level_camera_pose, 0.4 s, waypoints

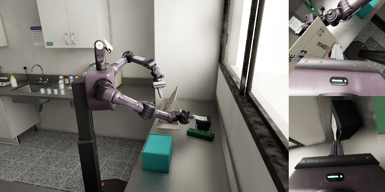R 376 745 1513, 80 30 52, -26 95 -16, 0. L 121 566 1551, 18 87 -47, -93 0 -37, 0. Base. Camera 837, -1 34 94, 100 3 0
R594686628580530552474595484000 L530641638518587453407500463000 B500500500

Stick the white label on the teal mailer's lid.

R594669626580530552474595484000 L530641638519587454407500463000
